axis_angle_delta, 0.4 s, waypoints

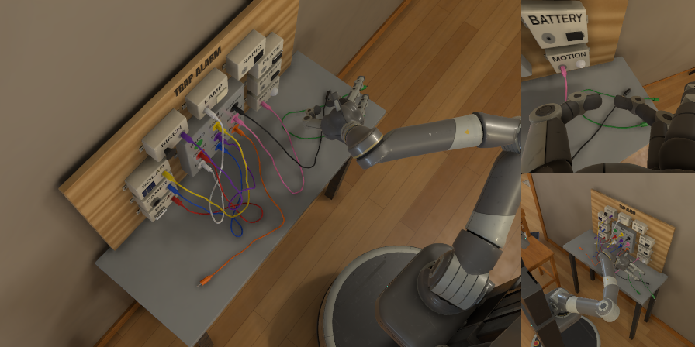R 633 -109 153, 75 -31 -59, -32 -94 10, 18, tips 0 -22 158, 30 124 157, 0 19 160, -30 125 157. Base. Camera 234 574 1490, 26 -28 -92, -70 -71 3

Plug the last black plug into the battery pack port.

position: 3.4 -8.6 -11.5; rotation: -0.16 -0.02 -0.99 27.6; gripper: 1.8; thumb: 0.0 0.0 0.1; index: 0.0 0.0 0.0; middle: 0.0 0.0 0.0; ring: 0.0 0.1 0.0
base: 0.0 0.0 0.0
